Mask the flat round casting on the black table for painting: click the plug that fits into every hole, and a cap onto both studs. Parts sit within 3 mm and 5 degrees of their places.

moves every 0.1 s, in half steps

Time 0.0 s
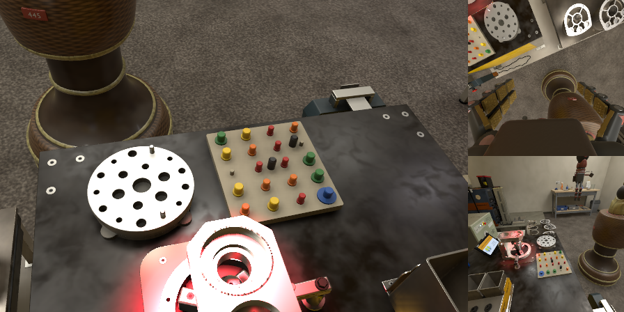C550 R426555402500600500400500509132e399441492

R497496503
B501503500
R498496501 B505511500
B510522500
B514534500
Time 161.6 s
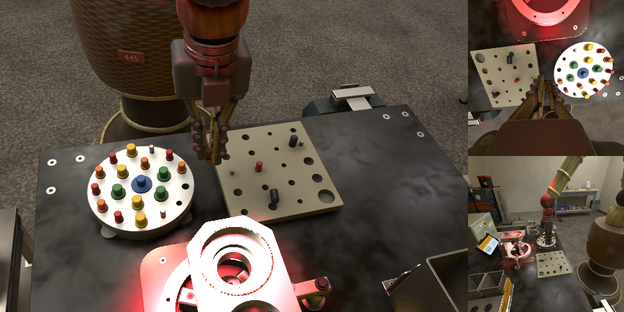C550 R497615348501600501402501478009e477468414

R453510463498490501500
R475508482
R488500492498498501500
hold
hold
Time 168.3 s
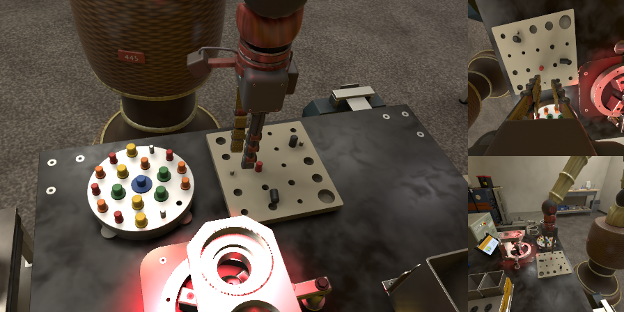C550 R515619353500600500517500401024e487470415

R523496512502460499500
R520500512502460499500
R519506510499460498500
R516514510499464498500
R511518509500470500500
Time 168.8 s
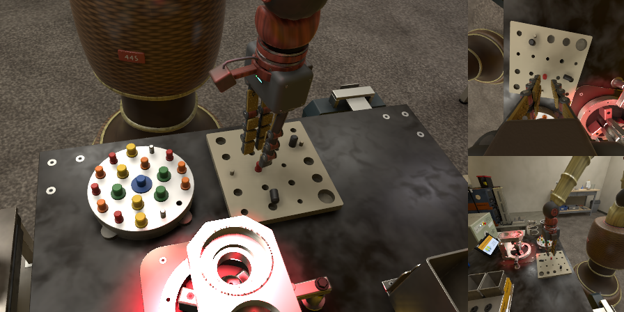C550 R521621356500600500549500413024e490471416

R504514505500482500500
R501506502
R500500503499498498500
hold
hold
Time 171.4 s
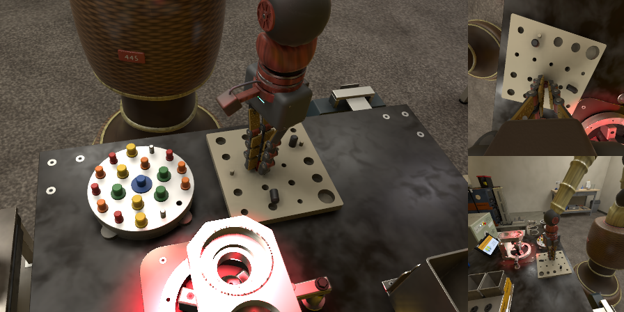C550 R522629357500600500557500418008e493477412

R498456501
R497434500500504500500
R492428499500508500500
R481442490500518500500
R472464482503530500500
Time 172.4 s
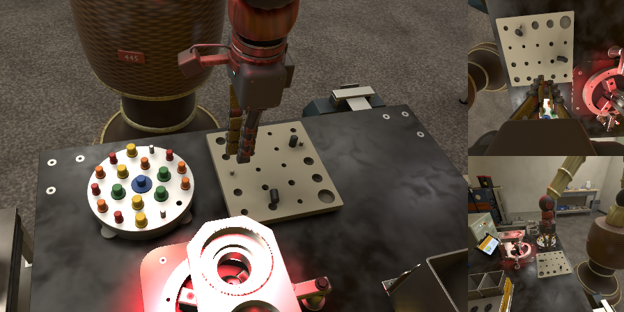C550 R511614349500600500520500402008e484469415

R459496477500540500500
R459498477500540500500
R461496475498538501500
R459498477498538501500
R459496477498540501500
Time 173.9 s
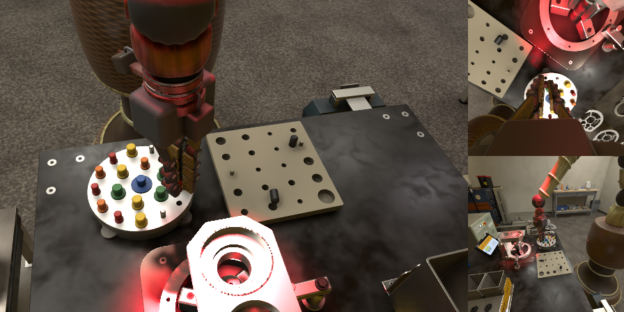C550 R489617335500600500440500420008e474473406

hold
R498498501
hold
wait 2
R498504501497500497500
R497512503495500494500
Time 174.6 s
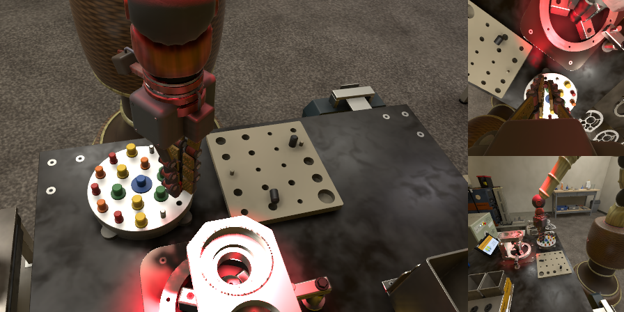C550 R489617335500600500441500420008e474473406

R497522503495500491500
R497524503495500491500
R500522503
R500514503
R500510503
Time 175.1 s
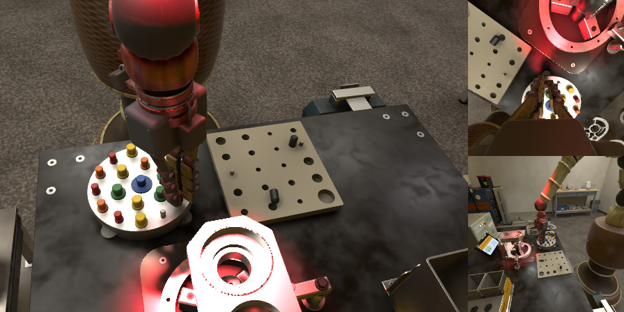C550 R489623335505600497440501420008e472475405

R497510503
R497510503
R498508501
R498506501
R498508501
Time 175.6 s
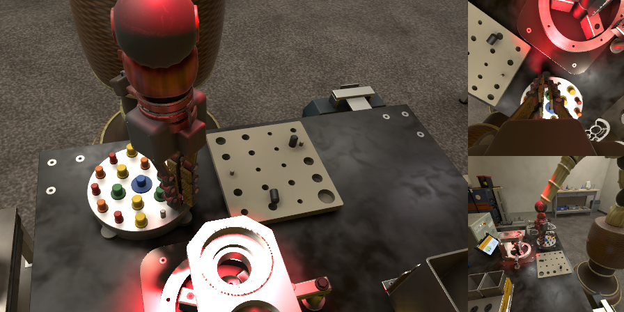C550 R489625335505600497440500420008e472477403

hold
R498504501
R498498501
R498492501
R498490501497500500500
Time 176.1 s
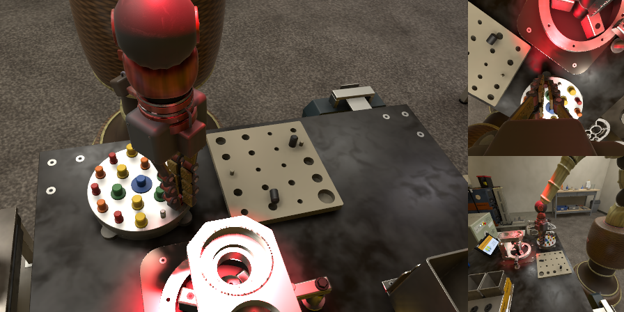C550 R489626335505600497440501420008e472477403

hold
hold
R498490501500500500510
R498492501500500500508
hold
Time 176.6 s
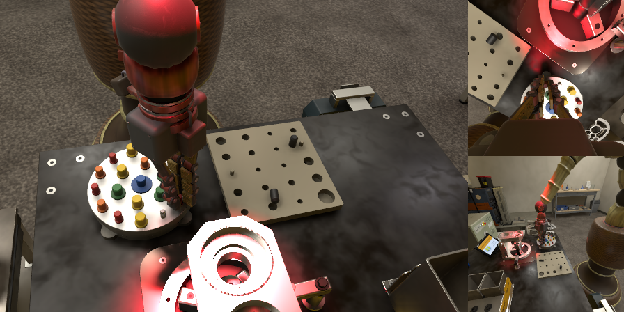C550 R489626335505600497440500420008e472477404

hold
R498494501
hold
hold
hold
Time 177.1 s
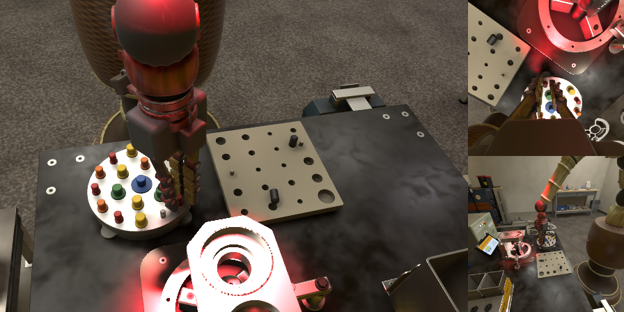C550 R489625335505600496440500420016e472476404

hold
R498486504500500500508
R500474503
R508466506500504500500
R520468514500506500500
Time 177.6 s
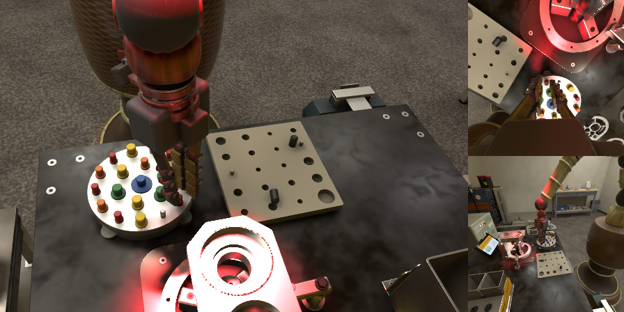C550 R490621336505600496439500421019e472474406

R542478528501512502500
R562488539501518502500
R577496551504522502500
R579496554504522502500
R581496552503522500500
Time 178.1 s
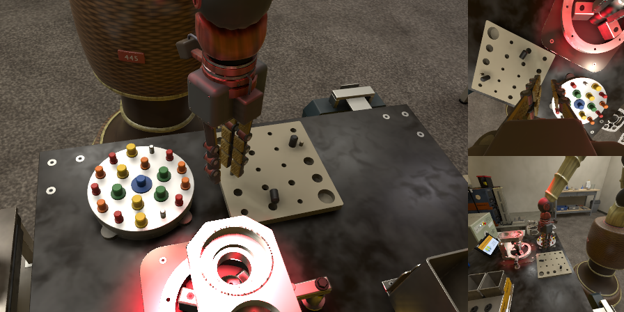C550 R507619346502600498427500432024e481471412

R579496554503522500500
R576502553504522502500
R571506547504522502500
R558514538503520500500
R540518526502516499500
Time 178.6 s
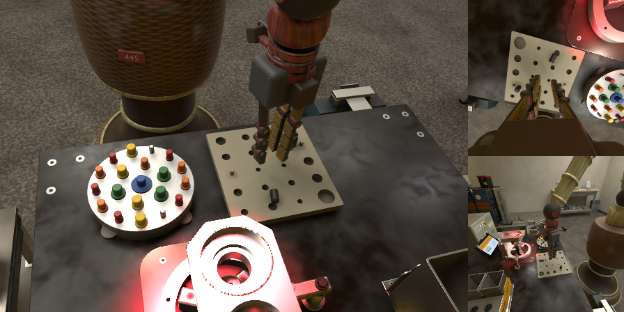C550 R525621357500600499415500447024e492472416

R520514517502510499500
R508508509
hold
R500498503500500500500
hold
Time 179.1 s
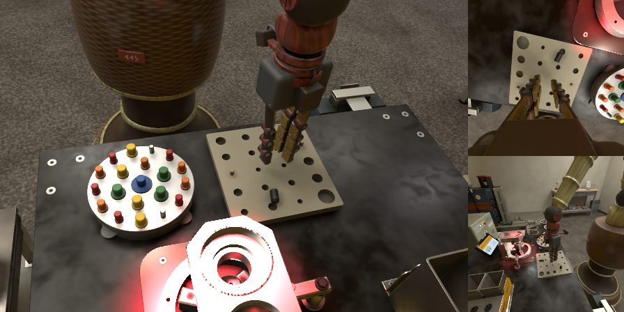C550 R527623358500600500414500449024e494473416

hold
hold
R486496520
R471496540
R453496568
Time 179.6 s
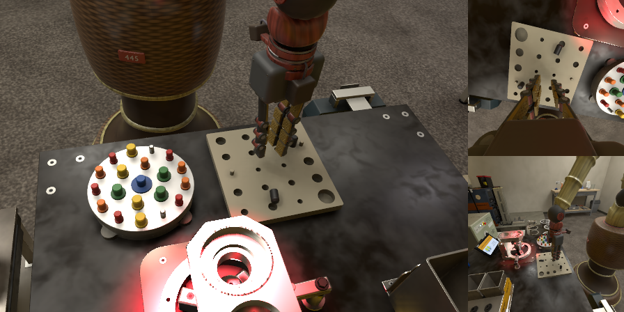C550 R524623363500600500414500449024e493472418

R446494579
R455496567
R473496539
R489498515
R497498505
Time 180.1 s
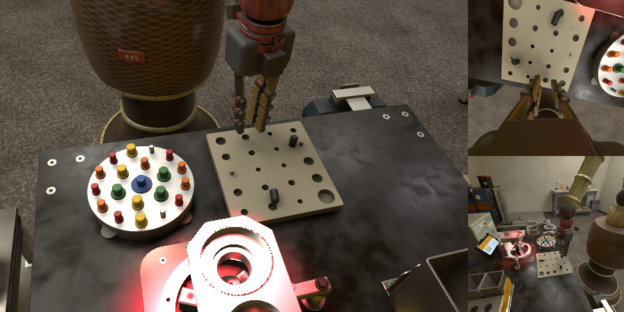C550 R516623375500600500414500449024e488466424

hold
hold
hold
R506494500500502500500
R518492500500506500500
R541490496500510500500
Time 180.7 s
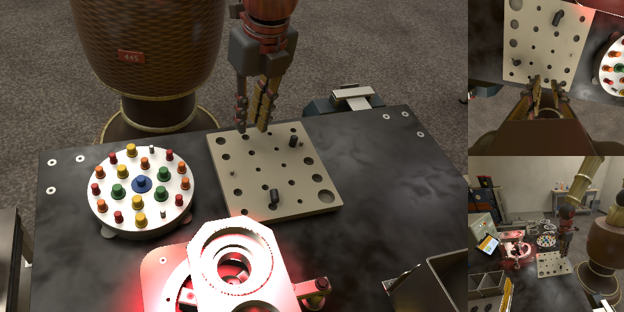C550 R518623375500600500413500451024e489466424

R563490494500516500500
R574494492499518498500
R573500496499518498500
R560502497499516498500
R541502496502514499500
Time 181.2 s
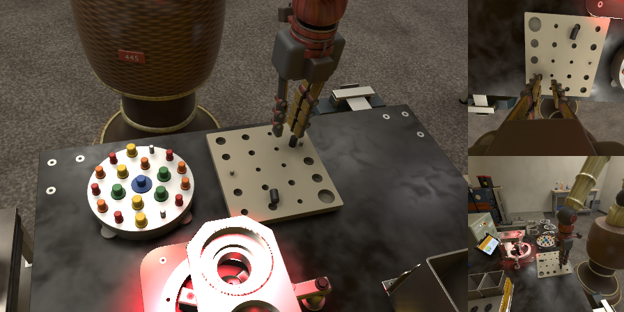C550 R535623373500600500407499464024e498470424

R520502499
R508500501500504497500
hold
hold
hold
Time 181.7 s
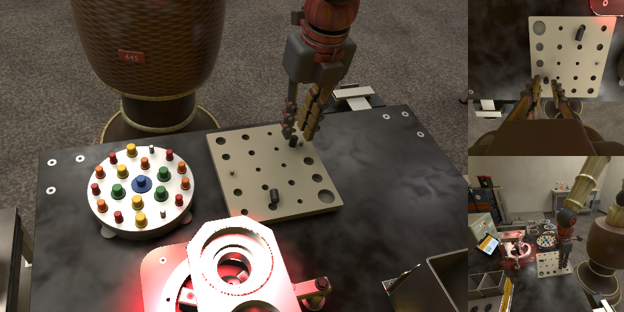C550 R538623372500600500405500468024e500471423

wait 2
R498500501
R497504500
R497508500
R498510501498500501500
R498510501
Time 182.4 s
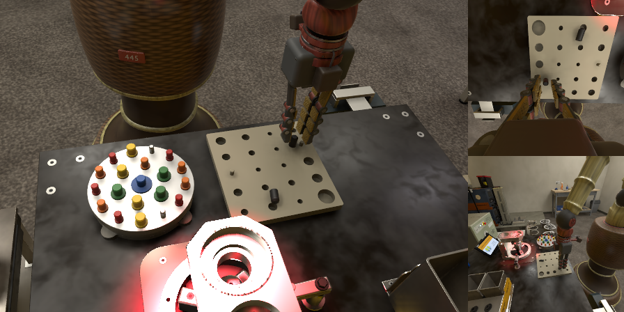C550 R537625372500600500405500468024e500472422

R500510503500500500476
R498506501
hold
hold
hold
hold
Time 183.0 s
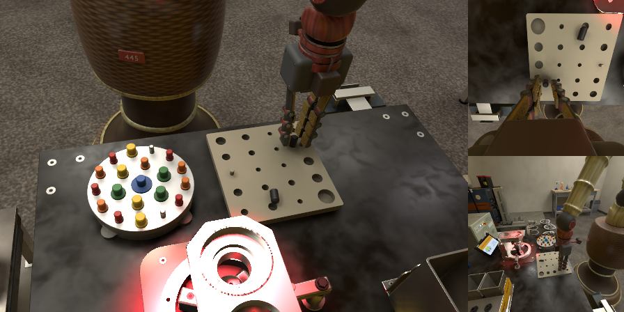C550 R537627372500600500405500468024e501474421

hold
hold
hold
hold
hold
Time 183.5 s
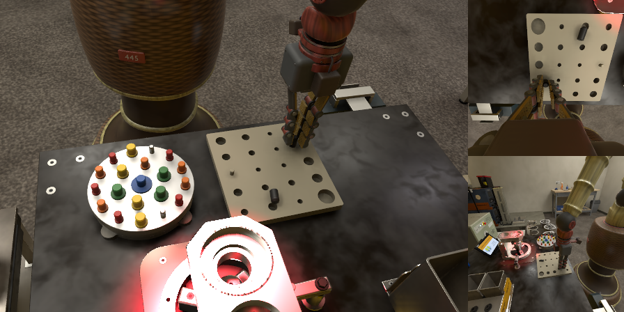C550 R537627372500600500405500468012e501474421

R498478501
R496458501
R482440497
R461440497500504500500
R432454487500506500500
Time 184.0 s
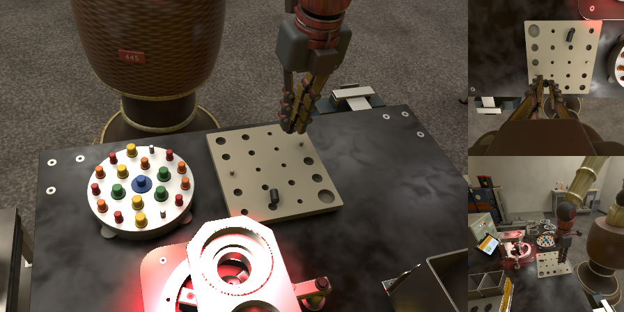C550 R534618371501600500405500468012e496467425

R408476481501508502500
R394492480501510502500
R391496479500510503500
R391498479498510501500
R390498481498508501500
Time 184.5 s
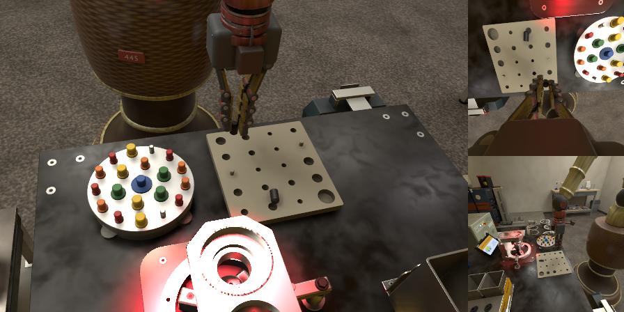C550 R509615366501600500403501476012e482463424

R391498479500508503500
R391496479500510503500
R395500481500510503500
R402504480498508501500
R422508485500508503500
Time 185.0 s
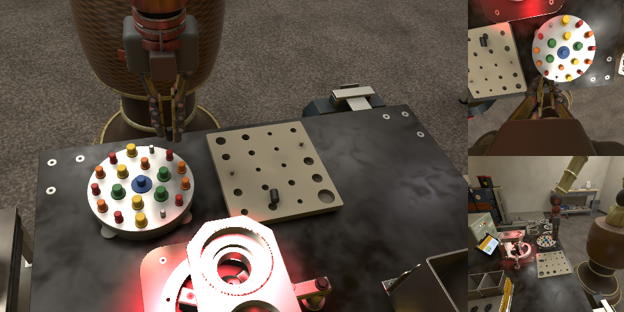C550 R481616361501600500401501484012e470462422

R444508490500506503500
R468506496500504503500
R486502499
R496500501
R498498501
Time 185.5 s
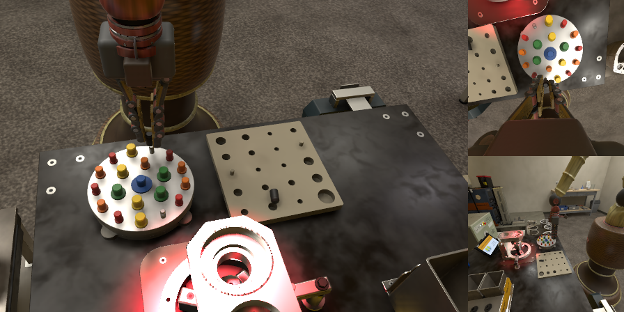C550 R475617360500600500401500487012e466463420

hold
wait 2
R500500503
R500506503
R498510504
R497510503
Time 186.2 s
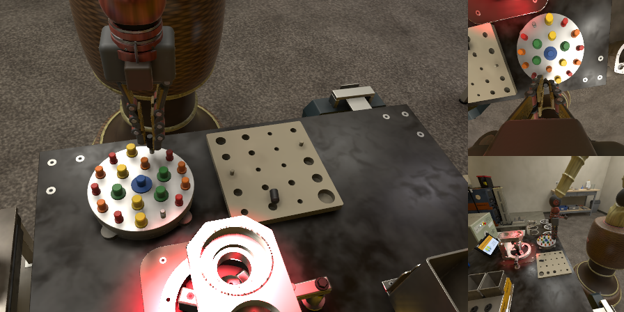C550 R475619360500600500401500487012e467464419

R498510501
R498512501
R500514503
R498516501
R498510501
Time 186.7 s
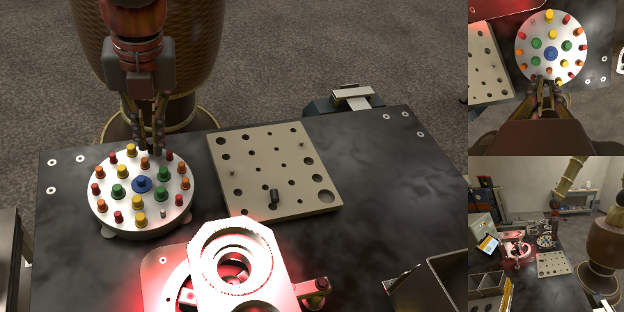C550 R475623360500600501401500487012e467467416

R497508503
R498506501
R498508501
hold
hold
R498500501
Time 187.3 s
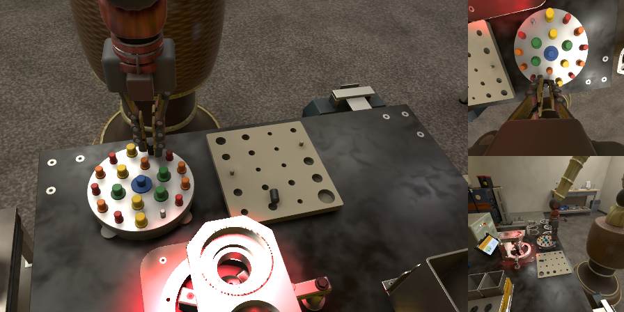C550 R475624360500600500401500487012e467467416

R498492501
hold
hold
hold
R498492501499500498510
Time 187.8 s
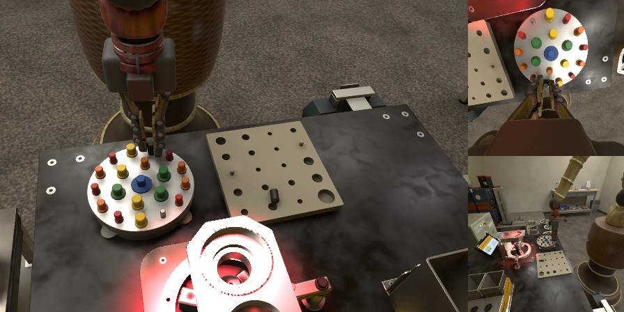C550 R475624360500600500401500487012e467467416

R498492501499500498508
hold
R498494501
hold
hold
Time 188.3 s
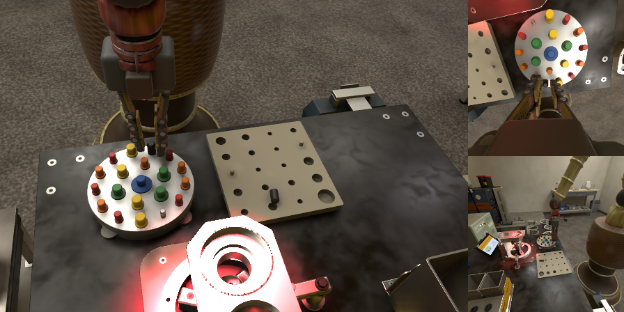C550 R475623360501600500401500487020e467467416

hold
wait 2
R498488501
R498478501500500500505
R500472500500496500500
R504476502500490500500
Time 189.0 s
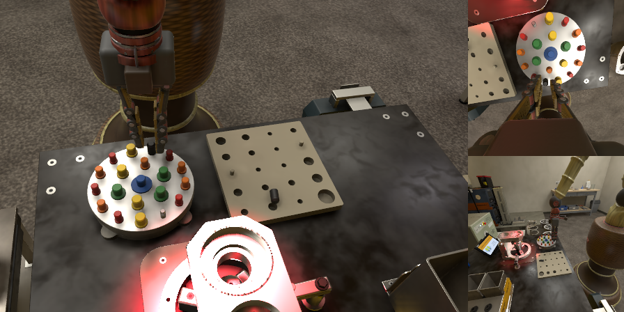C550 R475620360500600500401500486020e466465418

R512482498500478500500
R517490496500466500500
R522496492500460500500
R524498491500460500500
R524496491500460500500
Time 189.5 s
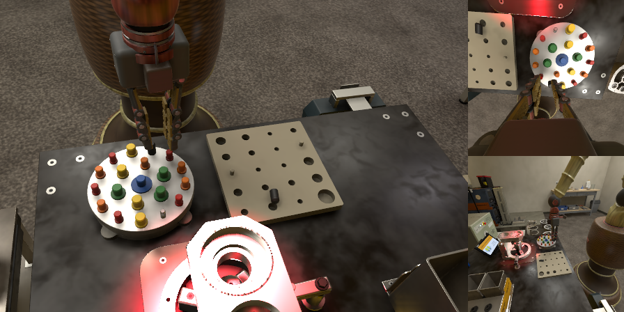C550 R480618358500600500409500460025e469465418

R524496491500458500500
R525496492500458500500
R525496492499458498500
R525496492499458498500
R522498492500458500500
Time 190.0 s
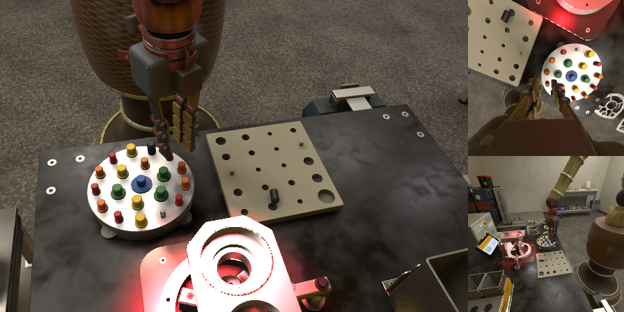C550 R486618355500600500430500429025e472466417

R524498491500460500500
R525498492500460500500
R525496492499458498500
R523496493499458498500
R522496492499460498500
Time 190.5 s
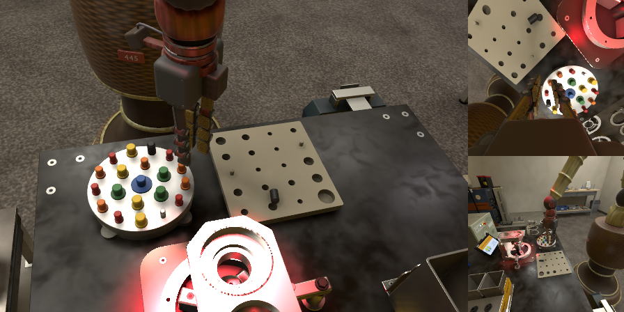C550 R493618353500600500460500408025e475467415

R524496491500460500500
R524496491500458500500
R525496492500458500500
R523498493500458500500
R525498492499460498500
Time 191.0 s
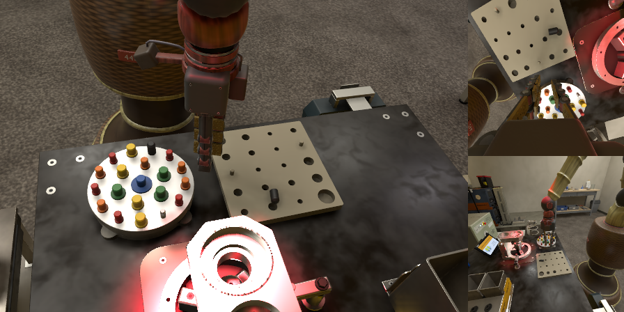C550 R499618350500600500495500400025e479469414

R524496491499460498500
R524496491499458498500
R523496493500458500500
R525498492500458500500
R524496491500460500500
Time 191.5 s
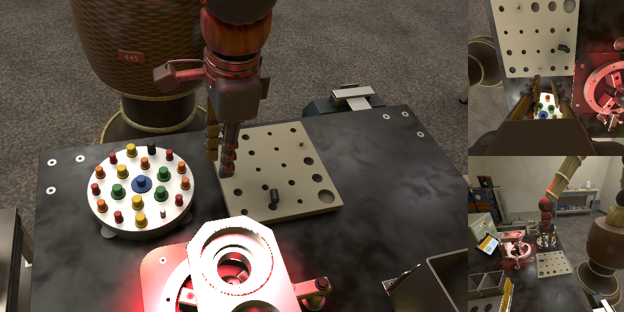C550 R506618347500600500532500405025e482471412

R524496491499460498500
R525496492499458498500
R525496492500458500500
R523496493500458500500
R524496491499460498500
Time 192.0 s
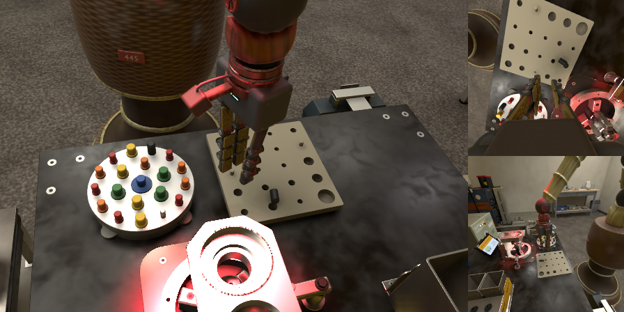C550 R512618345500600500564500423025e485473411

R523496493499460498500
R523496493500458500500
R523498493500458500500
R524496491500460500500
R524496491499460498500
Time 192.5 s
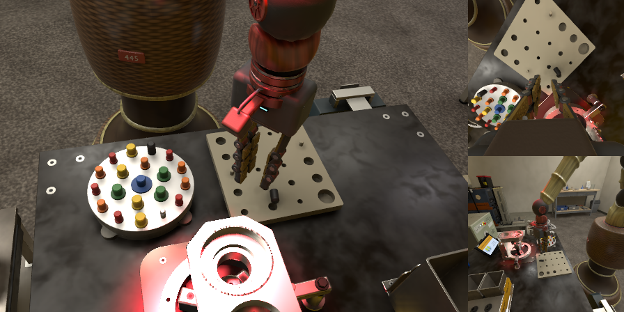C550 R518618342500600500587500451025e489475409

R524496491499458498500
R525496492499458498500
R525496492500458500500
R523500493500460500500
R520504493500460500500
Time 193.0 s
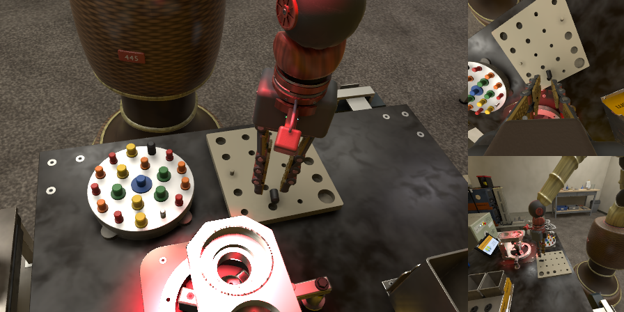C550 R525618339500600500599500486025e492477408

R516508494499464498500
R510512497499472498500
R504510499499482498500
R501504502
hold
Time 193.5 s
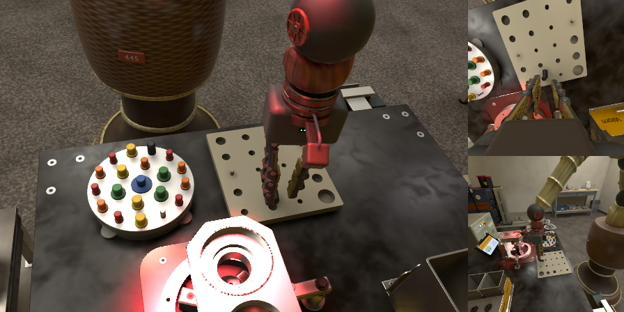C550 R528621338500600500600500507025e494480406

R500496503500500500500
R498496501
hold
hold
R498514504500502500500
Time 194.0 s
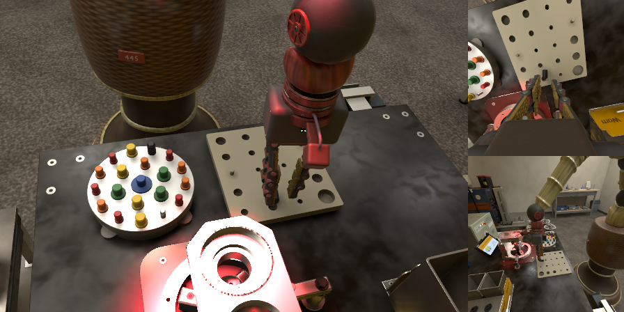C550 R528621338500600500600500507025e494480406

R498528504
R498532504
R498522501
R497512503
R497508503
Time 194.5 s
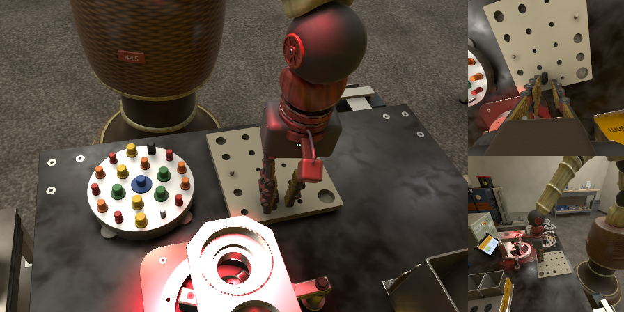C550 R528628338500600500600500506025e495484404

R498504501
hold
hold
R500496503500500500475
hold
hold
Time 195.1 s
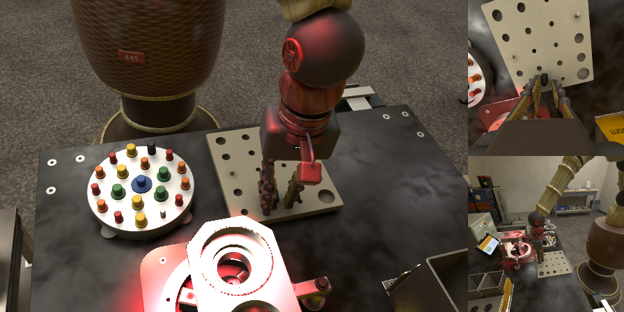C550 R528629339500600500600500506025e495485403

hold
hold
hold
hold
hold
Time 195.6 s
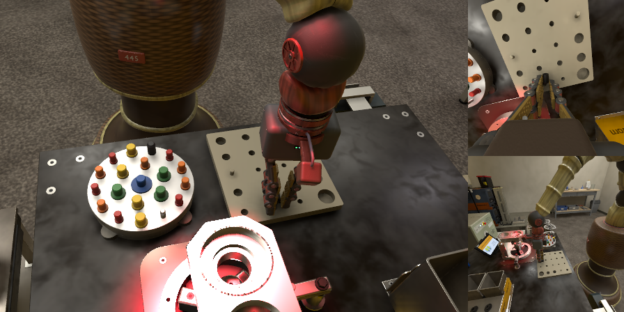C550 R528629338500600500600500506013e495485403

hold
hold
R498478501
R498458501
R498438501497500500500
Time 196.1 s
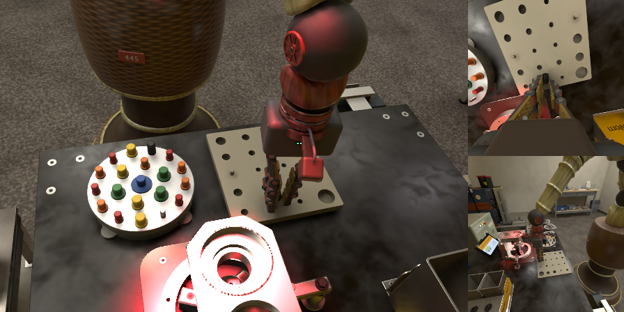C550 R528626338500600500600500506013e495482405

R498436504494502500500
R500450506484502500500
R500472506476502499500
R501490510467502499500
R502494509462502498500
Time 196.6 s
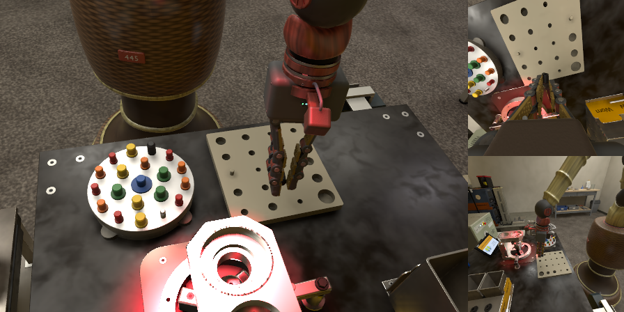C550 R528617339501599484600500505013e493473414

R503494510462502498500
R505494512462502498500
R505494512462504498500
R505494512462504498500
R503492513462502498500
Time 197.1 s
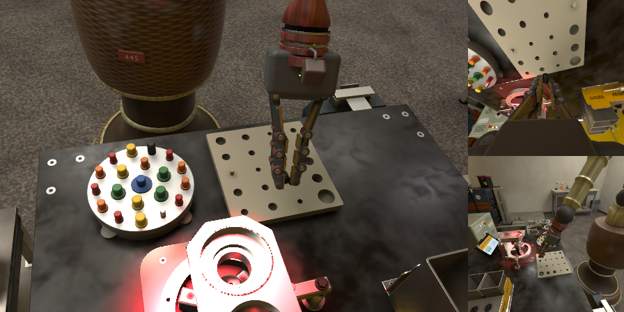C550 R529616341501588453600500502013e491475430

R502494512462502498500
R502494512462502498500
R503494510460504499500e490556547
R503494510460504499500
R505496509460502499500
